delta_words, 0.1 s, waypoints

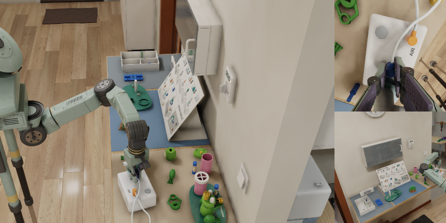R -80 1215 1128, -2 100 4, -84 0 -55, 13. Base. Camera 1333, 2 62 79, 100 -4 0

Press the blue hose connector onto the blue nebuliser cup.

R left 1 down 19 away 15 tipaway 2 ccw 3 tipleft 2 close 13 B500500500
